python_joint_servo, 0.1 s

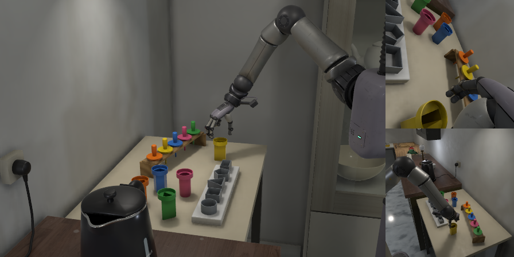R joints 146 33 -39 102 69 -36 -124, 421 -425 103, 0 0 -100, 96 28 0, 62, tips 13 2 104, 20 76 105, 5 76 105, -8 34 56. Torso joints 825. Base. Camera 651 1008 658, -8 -94 -34, -100 10 -2
arm.servo_j([2.552, 0.573, -0.682, 1.782, 1.198, -0.627, -2.173])
arm.gripper.move(0.062)
arm.move_thumb(0.013, 0.002, 0.104)
arm.move_index(0.020, 0.076, 0.105)
arm.move_middle(0.005, 0.076, 0.105)
arm.move_ring(-0.008, 0.034, 0.056)
torso.move(0.825)
base.move(0.000, 0.000, 0.000)

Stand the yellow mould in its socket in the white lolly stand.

arm.servo_j([2.520, 0.618, -0.650, 1.761, 1.210, -0.600, -2.206])
arm.gripper.move(0.055)
arm.move_thumb(0.013, 0.007, 0.104)
arm.move_index(0.020, 0.070, 0.105)
arm.move_middle(0.005, 0.072, 0.105)
